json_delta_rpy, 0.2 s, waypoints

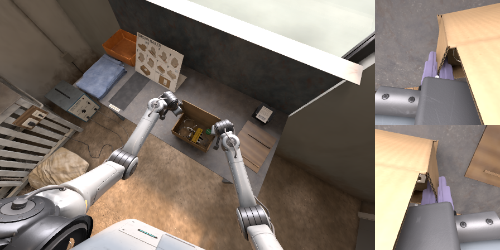R 522 -68 986, 21 -4 -98, 16 -98 7, 7. L 575 221 986, 21 -4 -98, -51 -85 -8, 7. Base. Camera 213 19 1808, 34 12 -93, 34 -94 0

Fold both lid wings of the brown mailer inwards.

{"right": {"position": {"x": -2.5, "y": 9.4, "z": -2.5}, "rotation": {"roll": 2.1, "pitch": -1.5, "yaw": -8.5}, "grip": 0.01}, "left": {"position": {"x": -4.8, "y": -7.9, "z": -2.5}, "rotation": {"roll": -2.7, "pitch": -0.7, "yaw": 8.7}, "grip": 0.00}, "base": {"forward": 0.0, "left": 0.1, "turn_left": 0.0}}
